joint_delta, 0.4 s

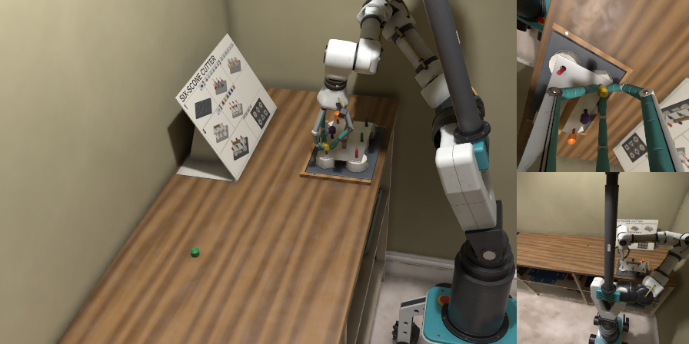R joints 149 37 -89 133 123 -91 95, 474 -67 80, 14 -6 -99, 99 0 14, 18, tips 0 -16 199, 13 7 199, -14 8 199. Torso joints 123. Base. Camera 153 1371 1074, 28 -76 -59, -95 -29 -7

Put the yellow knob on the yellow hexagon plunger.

R500500500500500500500511t500494500i507504500m494504500
